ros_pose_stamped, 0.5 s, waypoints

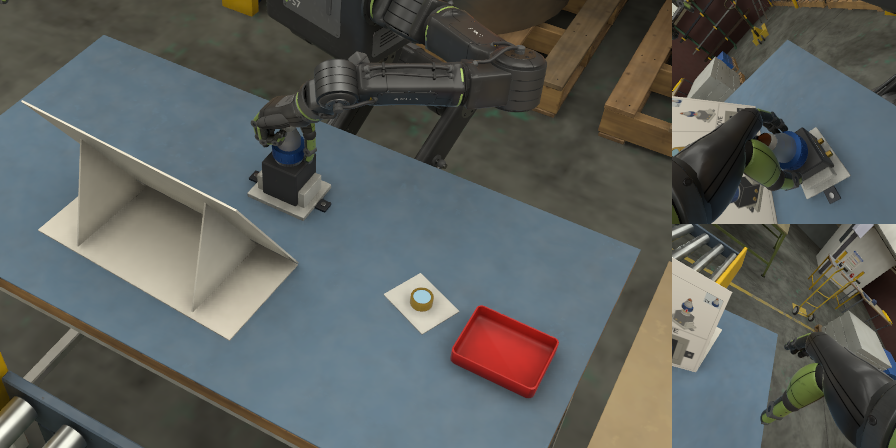R 581 -178 1192, 0 0 -100, 100 0 0, 96, tips 15 -12 123, 21 106 124, 4 106 125, -13 107 122, -28 104 102. L 392 242 975, 0 0 -100, -20 98 0, 68, tips 15 -5 124, 24 -88 125, 6 -88 125, -10 -40 66, -22 -39 60. Base. Camera 1202 1122 2069, -50 -46 -73, -70 71 2
right_pose: {position: {x: 0.5808, y: -0.1782, z: 1.1919}, orientation: {x: -0.708, y: -0.707, z: 0.001, w: 0.000}}
right_gripper: {position: 0.0960}
right_thumb: {thumb_x: 0.0149, thumb_y: -0.0120, thumb_z: 0.1231}
right_index: {index_x: 0.0211, index_y: 0.1056, index_z: 0.1242}
right_middle: {middle_x: 0.0039, middle_y: 0.1063, middle_z: 0.1253}
right_ring: {ring_x: -0.0125, ring_y: 0.1067, ring_z: 0.1216}
right_little: {little_x: -0.0282, little_y: 0.1043, little_z: 0.1022}
left_pose: {position: {x: 0.3921, y: 0.2418, z: 0.9748}, orientation: {x: -0.102, y: 0.995, z: 0.000, w: 0.000}}
left_gripper: {position: 0.0679}
left_thumb: {thumb_x: 0.0154, thumb_y: -0.0053, thumb_z: 0.1245}
left_index: {index_x: 0.0237, index_y: -0.0882, index_z: 0.1254}
left_middle: {middle_x: 0.0063, middle_y: -0.0881, middle_z: 0.1252}
left_ring: {ring_x: -0.0095, ring_y: -0.0403, ring_z: 0.0660}
left_little: {little_x: -0.0215, little_y: -0.0389, little_z: 0.0600}
base: {forward: 0.0000, left: 0.0000, turn_left: 0.000}

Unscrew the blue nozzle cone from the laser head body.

right_pose: {position: {x: 0.5812, y: -0.1788, z: 1.1915}, orientation: {x: -0.708, y: -0.707, z: 0.000, w: 0.000}}
left_pose: {position: {x: 0.3899, y: 0.2375, z: 0.9755}, orientation: {x: 0.417, y: 0.909, z: 0.001, w: 0.002}}
left_gripper: {position: 0.0677}
left_thumb: {thumb_x: 0.0158, thumb_y: -0.0055, thumb_z: 0.1244}
left_index: {index_x: 0.0237, index_y: -0.0880, index_z: 0.1254}
left_middle: {middle_x: 0.0061, middle_y: -0.0886, middle_z: 0.1251}
left_ring: {ring_x: -0.0096, ring_y: -0.0404, ring_z: 0.0660}
left_little: {little_x: -0.0214, little_y: -0.0389, little_z: 0.0600}
base: {forward: -0.0001, left: -0.0001, turn_left: 0.000}
